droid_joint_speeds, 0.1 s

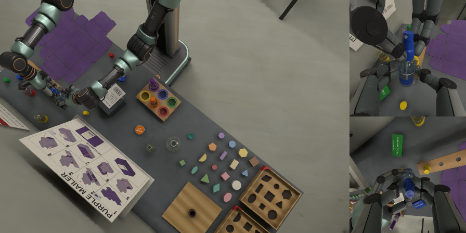R joints 58 -17 40 9 -92 124, 664 12 205, 3 33 -94, -32 -89 -32, 12, tips 0 -14 144, 12 15 146, -12 14 146. L joints 33 -5 67 42 -77 14, 661 33 163, 31 -71 -63, -95 -29 -14, 29, tips 0 21 143, 12 -25 147, -12 -25 147. Torso joints 843. Base. Camera 558 624 1303, -13 -10 -99, -63 78 0

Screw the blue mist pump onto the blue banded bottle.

[0.00, 0.00, 0.00, 0.00, 0.00, 0.00, 1.00, 0.000, -0.130, 0.090, 0.000, 0.120, 0.070, 0.000, 0.110, 0.060, 0.00, 0.00, 0.00, 0.00, 0.00, 0.00, 0.89, 0.000, 0.000, 0.000, 0.000, 0.000, 0.000, 0.000, 0.000, 0.000, 0.000, 0.000, 0.000, 0.00]
